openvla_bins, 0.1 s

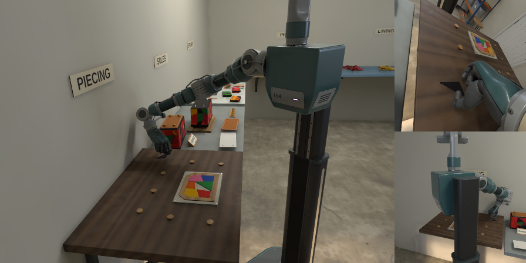R -171 116 1396, 5 93 36, 72 22 -66, 22, tips 16 21 107, 17 73 108, 6 44 74, -10 40 66, -21 39 60. Base. Camera 1446, -4 -93 -36

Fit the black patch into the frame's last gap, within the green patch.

128 132 129 127 128 129 58 128 128 128 128 128 128 128 128 128 128 128 128 128 128 128 128 128 128
